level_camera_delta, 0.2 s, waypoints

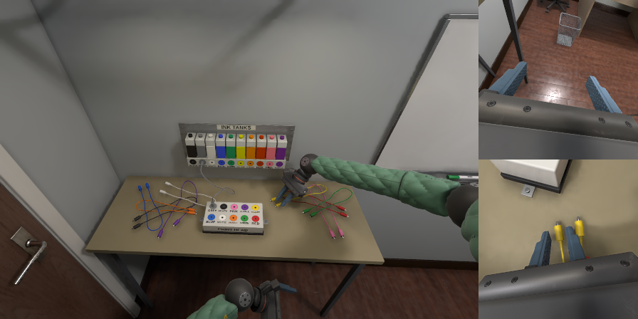R 183 794 644, -53 80 -28, -47 0 88, 26. L 179 861 248, 86 50 -4, -4 0 -100, 100. Base. Camera 1673, 0 65 76, 100 0 0

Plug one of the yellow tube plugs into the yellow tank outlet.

R499509499500500500500 L500500500 B500500500
